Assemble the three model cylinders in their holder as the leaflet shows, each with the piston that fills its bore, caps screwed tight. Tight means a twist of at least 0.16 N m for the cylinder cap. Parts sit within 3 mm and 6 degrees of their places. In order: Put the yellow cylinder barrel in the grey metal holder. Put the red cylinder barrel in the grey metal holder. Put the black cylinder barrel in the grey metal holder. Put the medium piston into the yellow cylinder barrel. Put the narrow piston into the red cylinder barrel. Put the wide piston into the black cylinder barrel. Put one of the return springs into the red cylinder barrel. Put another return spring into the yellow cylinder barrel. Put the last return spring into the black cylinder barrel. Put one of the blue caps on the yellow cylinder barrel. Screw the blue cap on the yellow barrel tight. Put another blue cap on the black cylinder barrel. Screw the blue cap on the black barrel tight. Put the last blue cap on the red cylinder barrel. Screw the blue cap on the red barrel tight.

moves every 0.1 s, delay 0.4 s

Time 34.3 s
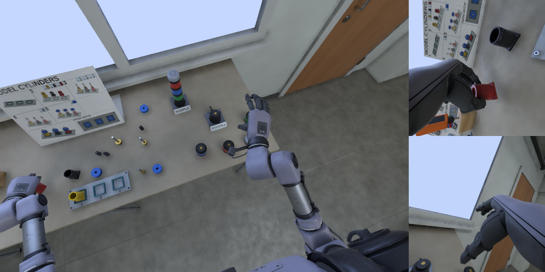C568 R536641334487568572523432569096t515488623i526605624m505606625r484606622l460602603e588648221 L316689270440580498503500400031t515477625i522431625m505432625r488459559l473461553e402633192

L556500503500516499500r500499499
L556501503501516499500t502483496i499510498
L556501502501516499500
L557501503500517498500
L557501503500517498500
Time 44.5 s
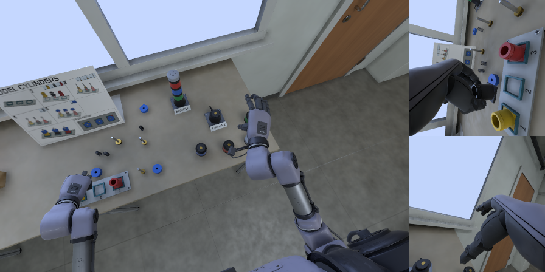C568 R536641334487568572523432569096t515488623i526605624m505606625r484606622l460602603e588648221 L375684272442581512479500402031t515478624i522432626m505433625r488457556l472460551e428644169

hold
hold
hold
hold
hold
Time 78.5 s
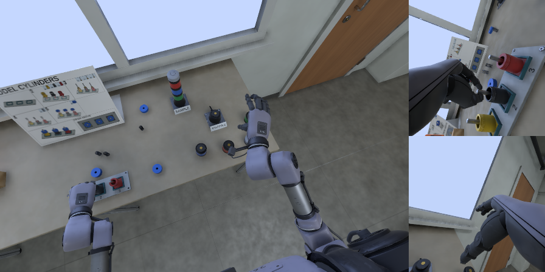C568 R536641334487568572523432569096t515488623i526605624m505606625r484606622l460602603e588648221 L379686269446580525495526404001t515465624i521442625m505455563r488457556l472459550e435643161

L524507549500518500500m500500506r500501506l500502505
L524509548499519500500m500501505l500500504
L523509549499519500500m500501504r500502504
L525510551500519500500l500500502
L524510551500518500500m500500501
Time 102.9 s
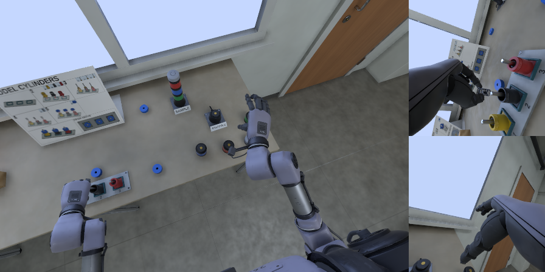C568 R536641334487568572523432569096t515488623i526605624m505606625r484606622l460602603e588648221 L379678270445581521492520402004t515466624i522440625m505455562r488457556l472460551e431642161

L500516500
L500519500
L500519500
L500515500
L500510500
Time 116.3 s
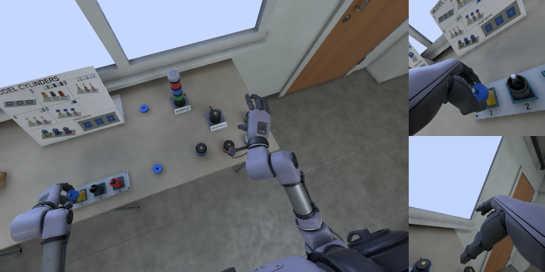C568 R536641334487568572523432569096t515488623i526605624m505606625r484606622l460602603e588648221 L359692263500600499550499413037t516481624i523430625m505429625r488457556l472460551e408633170

L500501499500554500500
L499502499500555499500t499478495i499512497m500511497
L499502499499555499500
L499502499499555500500
L499502500499556500500
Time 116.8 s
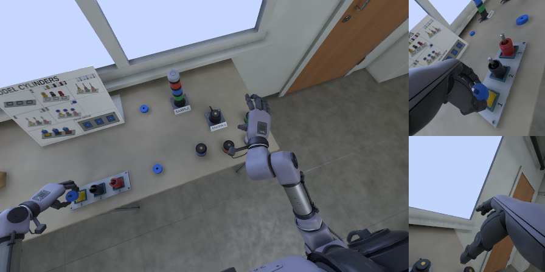C568 R536641334487568572523432569096t515488623i526605624m505606625r484606622l460602603e588648221 L359692263499600499465499406037t516480624i523429625m505429625r488457556l472460551e395624178

L500501500499542500500
L501501501498521500500
L501502499498506500500
hold
L500500500501499500500
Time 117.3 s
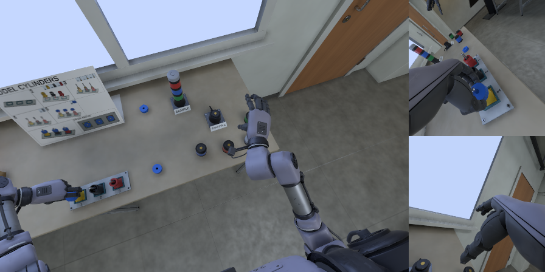C568 R536641334487568572523431569096t515488623i526605624m505606625r484606622l460602603e587648221 L359692262499600501403500477037t516479624i523428625m505428625r488457556l472460551e395625212

hold
hold
hold
hold
L500501501499500500500t501481496i499511498m500511497
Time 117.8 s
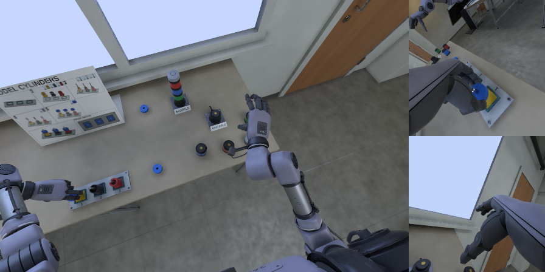C568 R536641334487568572523432569096t515488623i526605624m505606625r484606622l460602603e588648221 L359692262500600500400500494037t515480624i523429625m505428625r488457556l472460551e396623220

L500502502499498500500t500491499i500505499m500505499
L500501502499495501500t500501500i500499500m500500501
L500501501500489501500m500499500
L500502500500472501500i500499500
L499501499500454500500t500501500m500499499
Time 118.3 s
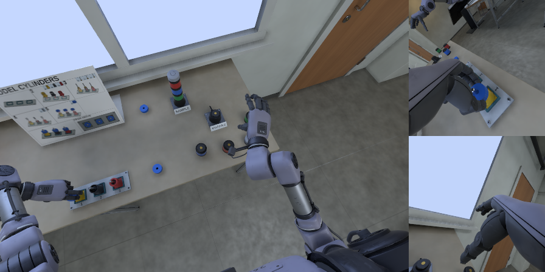C568 R536641334487568572523432569096t515488623i526605624m505606625r484606622l460602603e588648221 L359692262500600500400500494037t514480624i523429625m505428625r488457556l472460551e396623220

L500500498500444500500t500501500i500499500m500498500
L501499499501444500500t500505500i500495500m500494500r500501502l500501501
L501499501502444500500t501505500i501493500m500493500r500501505l500501504
L501499500502445499500t501504500i501493500m500495500r500503506
L501500500502447500500t501501500i500497500r500502506l500501505
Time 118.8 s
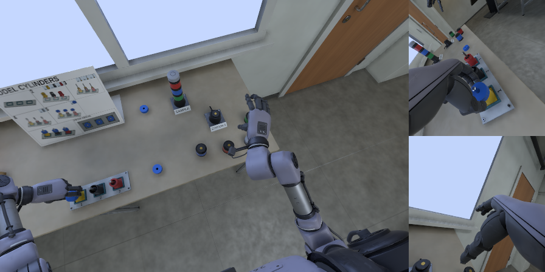C568 R536641334487568572523432569096t515488623i526605624m505606625r484606622l460602603e588648221 L359693263499600499410498456041t514482624i523426625m505426625r488457556l472460551e395626205

L502500501502450500500r500501505l500501504
L502499502502450500500i500501500r500500504l500501504
L501499501501450501500l500501503
L501500501501449501500
L501500501501446501500
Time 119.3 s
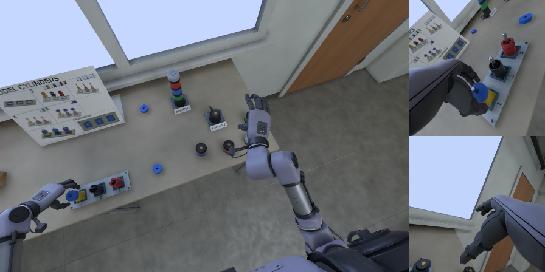C568 R536641334487568572523432569096t515488623i526605624m505606625r484606622l460602603e588648221 L359692262500600498486498401053t515487624i524418625m505419625r489460562l473461555e396625174

L500500501500444501500
L499500501499443501500
L499500501499442501500
L500500500499442501500
L500500500499443501500
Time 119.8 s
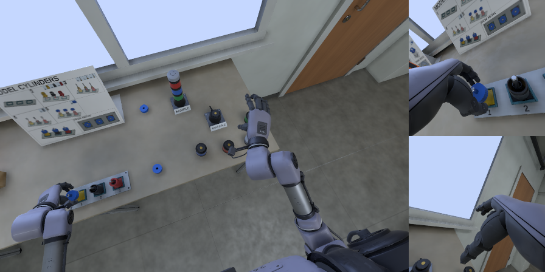C568 R536641334487568572523432569096t515488623i526605624m505606625r484606622l460602603e588648221 L359692263502600500569499428053t515487624i524419625m505419625r489460566l473462559e412637172

L500500500498443501500
L499499501498443500500
L500499501498442500500
L500498500498451500500
L500498499498472500500
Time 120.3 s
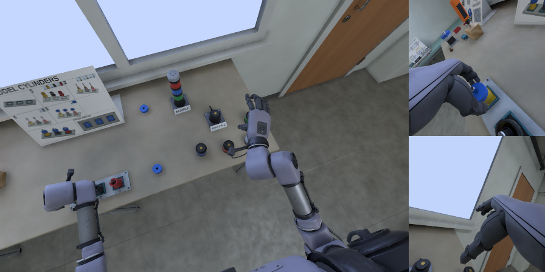C568 R536641334487568572523432569096t515488623i526605624m505606625r484606622l460602603e588648221 L359693263501600502598499522053t515487624i524419625m505419625r489460566l473462559e426648197

L500499499499490500500
hold
hold
L500500500
hold
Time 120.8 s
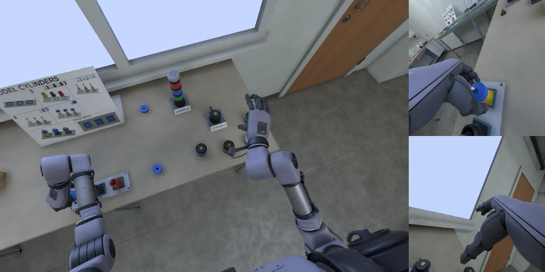C568 R536641334487568572523432569096t515488623i526605624m505606625r484606622l460602603e588648221 L359692263500600501549499587053t515487624i524419625m505419625r489460566l473462559e423642221

hold
hold
L500500500500501500500t500499500i500501500m500501500
Lt500495500i500505500m500505500
L500500500500502500500
L499500500500502500500t500495500i500505500m500505500
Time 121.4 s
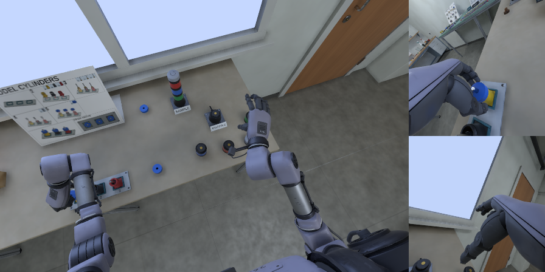C568 R536641334487568572523432569096t515488623i526605624m505606625r484606622l460602603e588648221 L359692263500600500547500588053t515487624i524419625m505419625r489460566l473462559e423641221

L500500500500505500500t500496500i500505500m500505500
L500500500500512500500t500496500i500505500m500505500
L501501500500529500500t500496500i500505500m500500499
L501502500500546500500t500496499i500502499m500502499
L501502500500554500500t500488498i500505499m500506498r500500498l500500498
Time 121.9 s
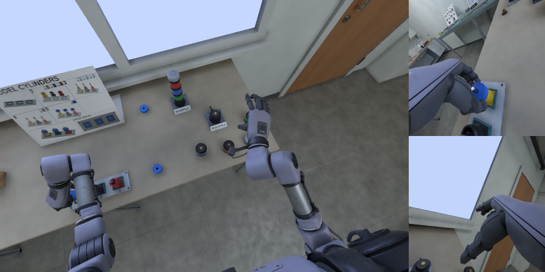C568 R536641334487568572523432569096t515488623i526605624m505606625r484606622l460602603e588648221 L359692263500600500550500587042t515482624i523424625m505424625r489460566l473462559e423642221

L500501500501556500500t501481495i499509498m500511497r500500497
L500501501501557500500t501480495i499510498l500500497
L501501500501557500500t502479495i499511498m500511497r500500497
L501501500501557500500r500500497l500500498
L500501500501557500500l500500498
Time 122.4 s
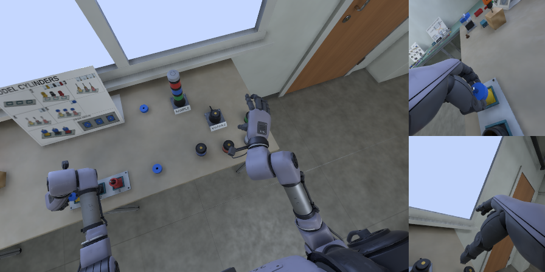C568 R542639330488568572524432569096t515488623i526605624m505606625r484606622l460602603e593647216 L364691260500600500594500535038t515480624i523426625m505426625r489460565l473462558e432645202

L500501500501558499500r500500497l500500498
L501501500501557499500
L500501500501553499500i499509498r500499497l500499498
L500501500501551499500
L500501500501550498500
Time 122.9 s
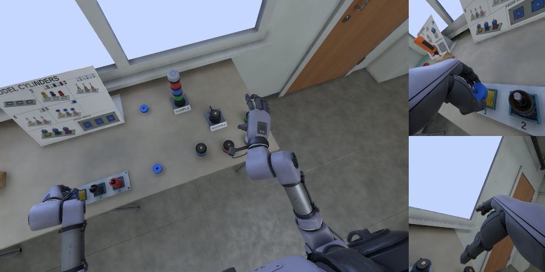C568 R542639330487568572524432569096t515488623i526605624m505606625r484606622l460602603e593647216 L365691260500600499579500438037t515479624i523428625m505427625r489460560l473462555e423641174

L500501500500550498500r500499499l500499498
L500501500500550499500
L500501500500553499500
L500501500500556499500m500509498r500499499l500499499
L500501501500558498500
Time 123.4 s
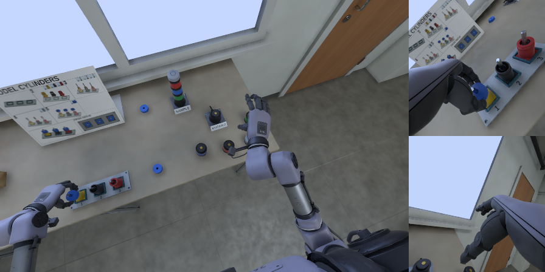C568 R536641334487568572523432569096t515488623i526605624m505606625r484606622l460602603e588648221 L359693263500600499497499400037t516480624i523428625m505428625r488459557l473461553e399627171

L500502501500556499500
L500502501499558499500
L501501501498547499500
L502500501498526499500t499481495i499512498m500511497
hold
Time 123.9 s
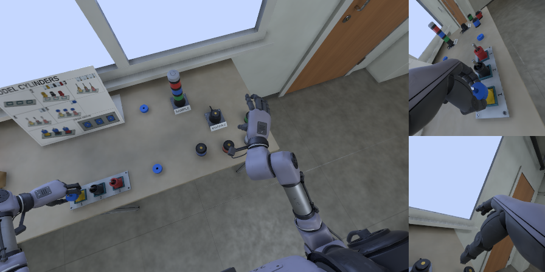C568 R536641334487568572523432569096t515488623i526605624m505606625r484606622l460602603e588648221 L359693262499600500416499445037t516479624i523427625m505427625r488457556l472460551e394626195

L500501499500497500500
hold
L500500500
hold
hold
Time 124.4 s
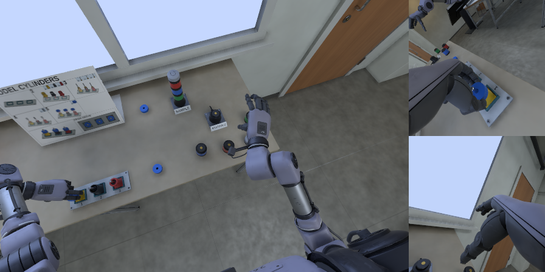C568 R537639329488568572524432569096t515488623i526605624m505606625r484606622l460602603e588646216 L359691259500600500400500496037t516479624i523427625m505427625r488457556l472460551e397621218

L501501501499499500500t501487497i500507499m500507498
L502500501499498500500t500497500i500502500m500502500
L502500501499495500500t500501500i500499500m500499500
L502500501500489500500
L500501500500472500500i500498500m500499500
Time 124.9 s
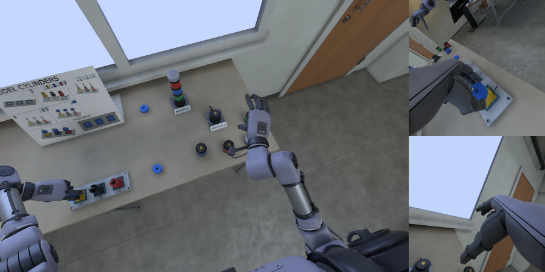C568 R536641334487568572523432569096t515488623i526605624m505606625r484606622l460602603e588648221 L358693262500600501400500492037t515479624i523428625m505427625r488457556l472460551e396623220

L500500499500454500500t500499500m500499500
L500500498500445500500t500502500i500497500m500496500
L501499499501443500500t501506500i501494500m500494500r500501504l500501503
L501500501502444500500r500502506l500501504
L501500501502446500500i500497500r500503507l500501504
